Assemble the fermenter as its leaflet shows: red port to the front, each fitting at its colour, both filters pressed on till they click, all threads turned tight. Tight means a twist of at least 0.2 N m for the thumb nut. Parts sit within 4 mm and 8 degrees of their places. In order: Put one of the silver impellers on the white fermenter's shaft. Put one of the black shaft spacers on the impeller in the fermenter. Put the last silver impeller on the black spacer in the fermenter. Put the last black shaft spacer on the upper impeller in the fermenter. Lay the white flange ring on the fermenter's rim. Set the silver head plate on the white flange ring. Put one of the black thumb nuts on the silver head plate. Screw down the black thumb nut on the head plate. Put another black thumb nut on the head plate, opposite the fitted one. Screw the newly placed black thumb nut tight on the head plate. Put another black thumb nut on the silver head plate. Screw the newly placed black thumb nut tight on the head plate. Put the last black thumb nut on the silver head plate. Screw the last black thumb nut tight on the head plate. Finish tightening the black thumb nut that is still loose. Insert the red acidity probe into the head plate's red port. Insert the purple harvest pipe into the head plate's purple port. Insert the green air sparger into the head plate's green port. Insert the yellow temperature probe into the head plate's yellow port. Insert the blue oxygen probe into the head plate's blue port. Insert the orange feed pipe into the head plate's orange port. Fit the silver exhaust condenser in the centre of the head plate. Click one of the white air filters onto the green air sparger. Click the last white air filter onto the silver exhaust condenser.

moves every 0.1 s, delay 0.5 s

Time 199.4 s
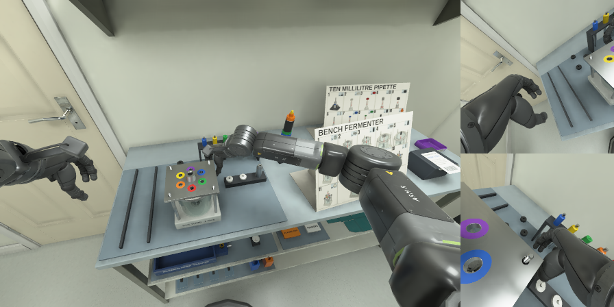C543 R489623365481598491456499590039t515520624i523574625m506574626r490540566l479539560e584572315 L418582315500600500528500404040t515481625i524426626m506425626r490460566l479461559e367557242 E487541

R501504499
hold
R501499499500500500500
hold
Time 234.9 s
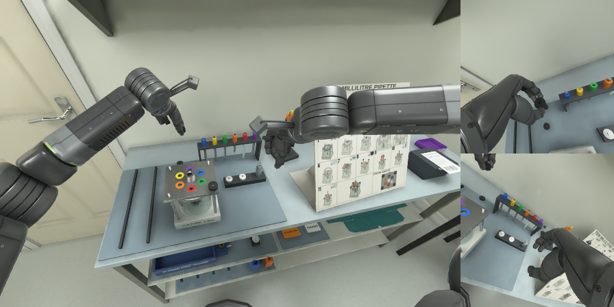C543 R533583338500600500489500599040t515519624i524574625m507574625r490540566l479539560e613523293 L462583375519598508539500408018t514470624i524437626m506438624r490457556l478458551e409561292 E487541

L493516461499480500500e489488494
L495526467499481500500e493491496
L497536475499481500500e497492498
L498540482498482500500e502492501
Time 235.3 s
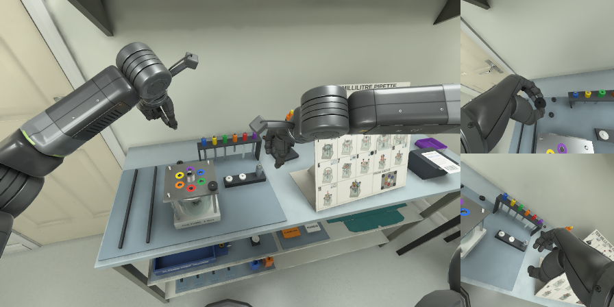C543 R533582338500600500488500599040t515519624i524574625m507574625r490540566l479539560e612523293 L460570362517598514563501422018t514470624i524437626m506438624r490457556l478458551e408554292 E487541

L498537489499485500500e506492503
L498530494499488500500e507496504
L499516497e503499502
Lt503487497i498511497m500502500e501501501
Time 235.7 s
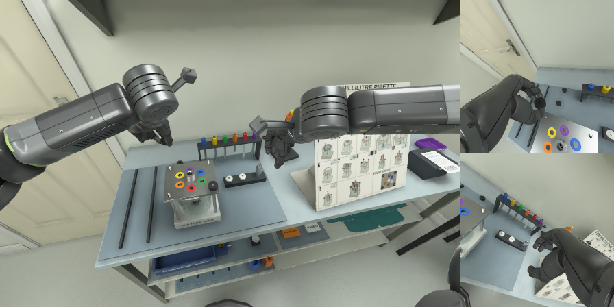C543 R533582339500600500488500599040t515519624i524574625m507574625r490540566l479539560e613523294 L457580347511598519584501445018t514470624i524437626m506438624r490457556l478458551e403549290 E487541

L499500498t503490498i498509497m500501500
hold
hold
L500500499
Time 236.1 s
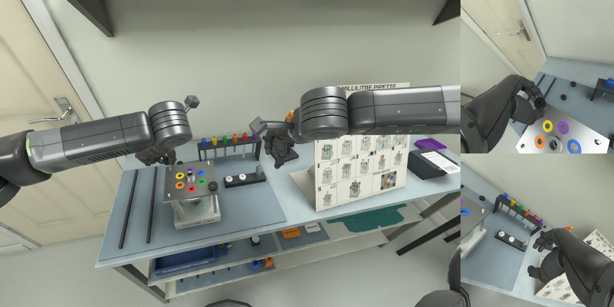C543 R533583339500600500489500599040t515519624i524574625m507574625r490540566l479539560e612523294 L456592344508598519591500460018t514470624i524437626m506438624r490457556l478458551e405547290 E487541

L500502499e501494500
L500503498e501492500
L499503498e499492499
L499503498e501493500
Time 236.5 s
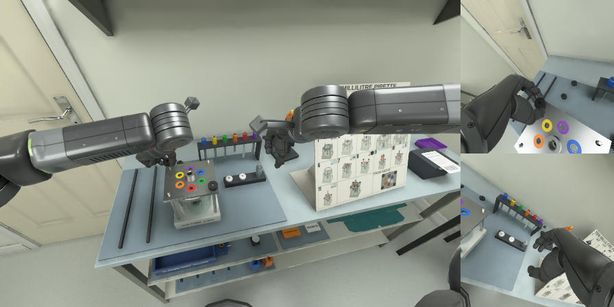C543 R533582338500600500488500599040t515519624i524574625m507574625r490540566l479539560e613523293 L456592344508598519592500460019t515471624i524437626m506437625r490457556l478458551e405547291 E487541

L498501500e501493500
Le501493500
L499500498e500491499
L499499497e500491499
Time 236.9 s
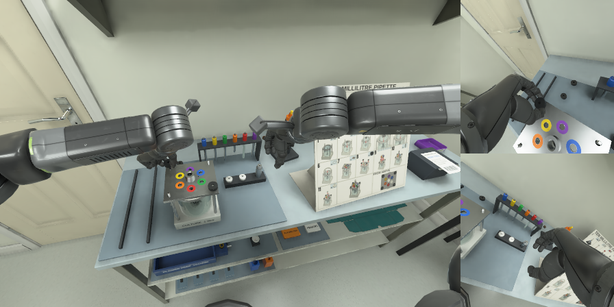C543 R533583338500600500489500599040t515519624i524574625m507574625r490540566l479539560e612523294 L457594344508598519592500460019t515471624i524436626m506437625r490457556l478458551e405545291 E487541

Le500492499
L500500498e501494500
L501499499e504491501
L501500499e504492501
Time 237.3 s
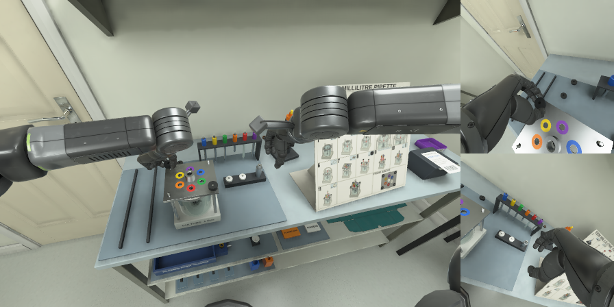C543 R533582338500600500489500599040t515519624i524574625m507574625r490540566l479539560e612523294 L456594344508598519592500460019t515471624i524436626m506437625r490457556l478458551e405543291 E487541

L500499499t501489497
L499501499
L499502499
L499504499
